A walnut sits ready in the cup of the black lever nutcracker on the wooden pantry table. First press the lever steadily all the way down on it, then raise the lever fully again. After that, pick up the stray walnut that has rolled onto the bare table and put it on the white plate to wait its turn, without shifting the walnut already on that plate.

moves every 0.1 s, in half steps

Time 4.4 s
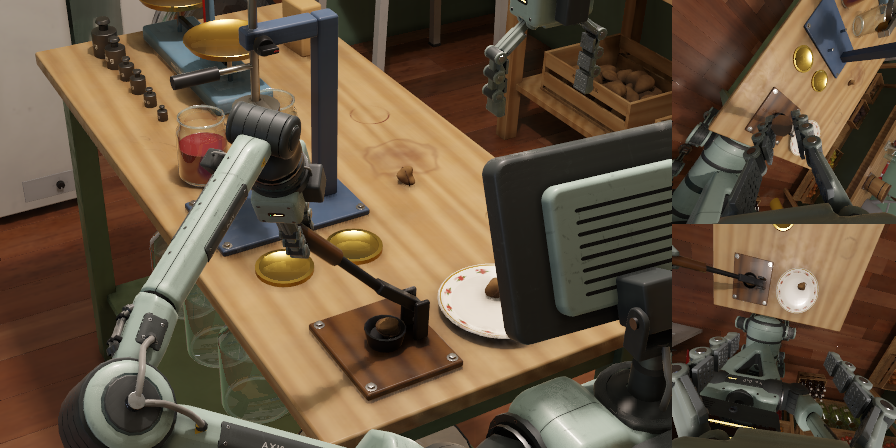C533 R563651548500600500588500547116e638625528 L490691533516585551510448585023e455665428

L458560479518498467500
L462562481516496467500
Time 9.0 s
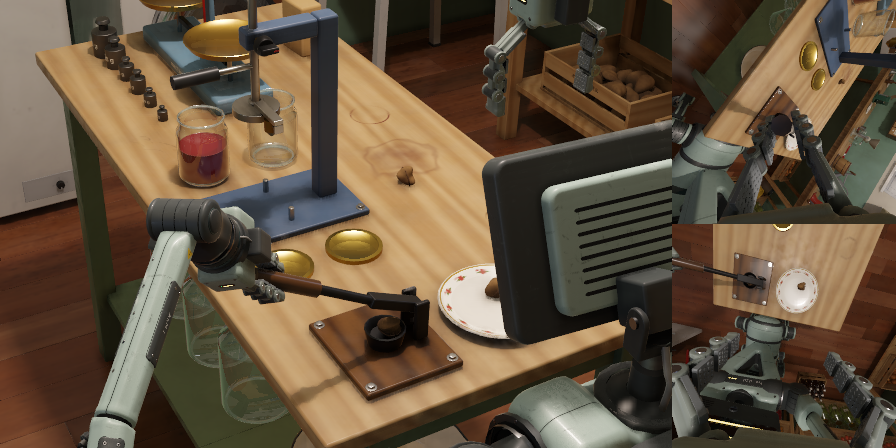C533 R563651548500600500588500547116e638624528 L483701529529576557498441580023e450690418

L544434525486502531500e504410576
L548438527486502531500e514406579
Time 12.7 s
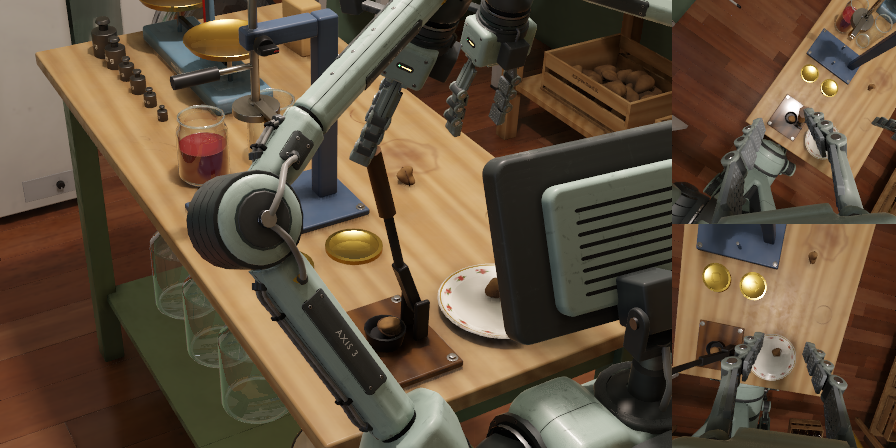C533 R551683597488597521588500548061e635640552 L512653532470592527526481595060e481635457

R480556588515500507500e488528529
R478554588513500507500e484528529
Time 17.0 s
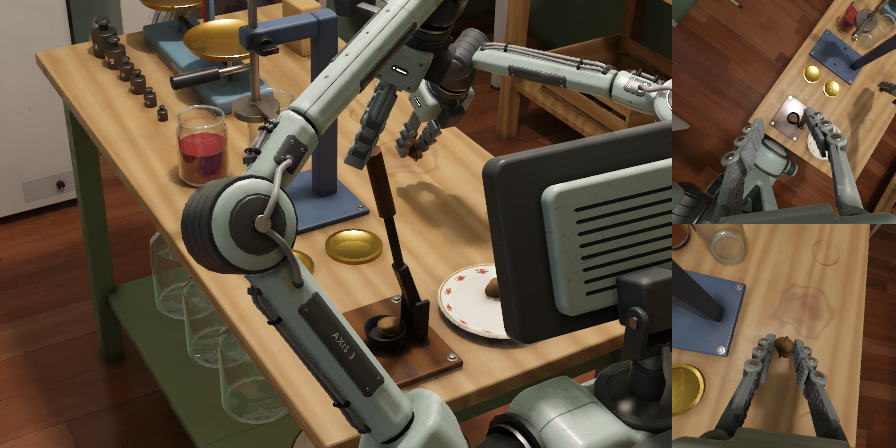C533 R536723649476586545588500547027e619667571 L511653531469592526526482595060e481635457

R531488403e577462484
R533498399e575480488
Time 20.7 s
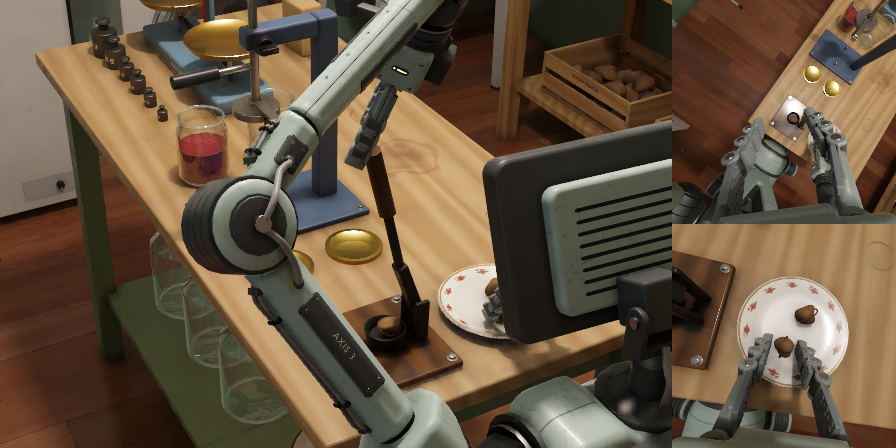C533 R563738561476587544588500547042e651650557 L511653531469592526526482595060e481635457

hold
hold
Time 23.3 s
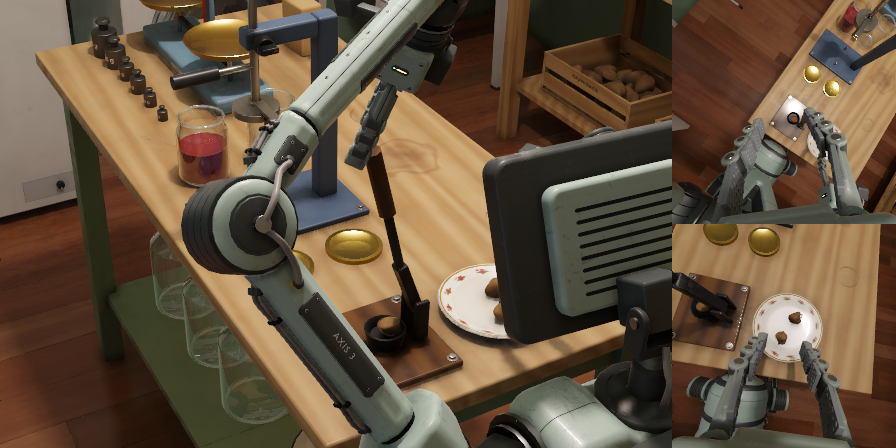C533 R566713555476587544588500547051e662647550 L511653531469592526526482595060e481635457

hold
hold
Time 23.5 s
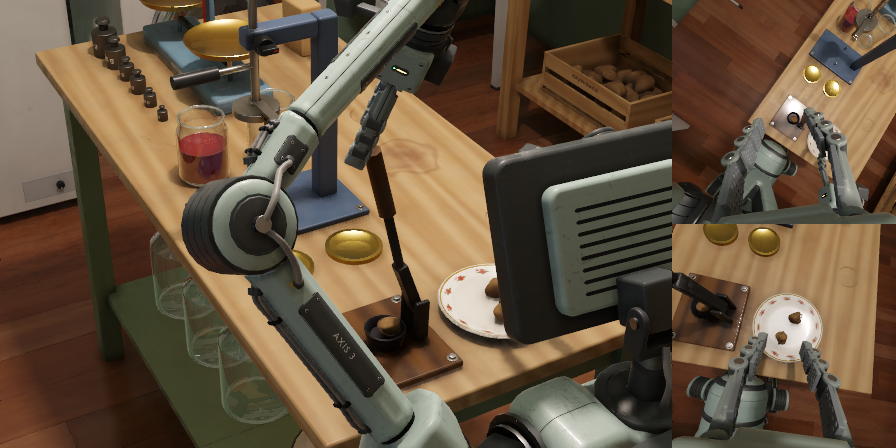C533 R566713555476587544588500547051e662647550 L511653531469592526526482595060e481635457

done
